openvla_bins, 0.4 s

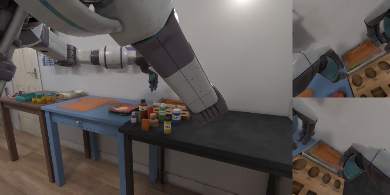R 214 -55 1066, 6 96 28, 47 -27 84, 16, tips 22 40 153, 30 76 154, 6 76 154. L 50 -69 1149, 5 96 28, -46 27 -85, 16, tips 22 -40 154, 29 -76 155, 6 -77 154. Base. Camera 1120, -1 -98 -21

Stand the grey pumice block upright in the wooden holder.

128 128 128 128 128 128 35 128 128 128 128 128 128 128 128 128 128 128 128 128 128 128 35 128 128 128 128 128 128 128 128 128 128 128 128
